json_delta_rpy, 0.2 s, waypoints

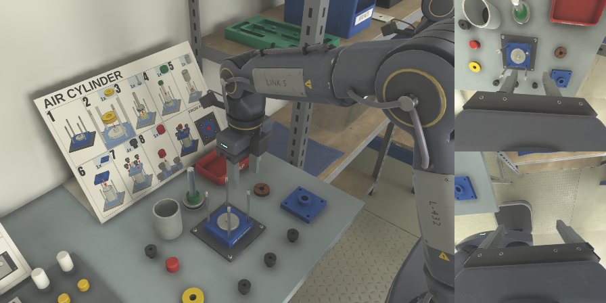R 329 -235 206, 0 0 -100, 0 -100 0, 110. L 492 154 146, 0 0 -100, 0 -100 0, 53. Base. Camera 141 588 650, 53 -58 -62, -74 -67 -1

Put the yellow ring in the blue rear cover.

{"right": {"position": {"x": 0.0, "y": 0.2, "z": 0.1}, "rotation": {"roll": -0.1, "pitch": 0.0, "yaw": 0.0}}, "left": {"position": {"x": -14.5, "y": 54.4, "z": 1.4}, "rotation": {"roll": 0.2, "pitch": 0.2, "yaw": 0.1}}, "base": {"forward": -0.1, "left": 0.0, "turn_left": 0.0}}
